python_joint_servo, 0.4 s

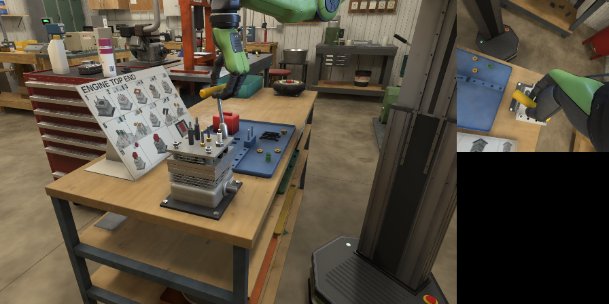R joints 53 -1 49 -102 -108, 638 -189 1095, 20 -55 -81, -27 76 -59, 16, tips 16 32 124, 21 63 125, 4 63 125, -13 61 122. Torso joints 924. Base. Camera 995 399 1240, -50 -76 -42, -84 55 -1
arm.servo_j([0.920, -0.026, 0.859, -1.783, -1.891])
arm.gripper.move(0.016)
arm.move_thumb(0.016, 0.032, 0.124)
arm.move_index(0.021, 0.063, 0.125)
arm.move_middle(0.004, 0.063, 0.125)
arm.move_ring(-0.013, 0.061, 0.122)
torso.move(0.924)
base.move(0.000, 0.000, 0.000)

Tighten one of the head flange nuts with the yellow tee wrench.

arm.servo_j([0.900, -0.039, 0.904, -1.801, -1.890])
arm.gripper.move(0.001)
arm.move_thumb(0.016, 0.042, 0.121)
arm.move_index(0.021, 0.057, 0.123)
arm.move_middle(0.004, 0.060, 0.123)
arm.move_ring(-0.012, 0.058, 0.121)
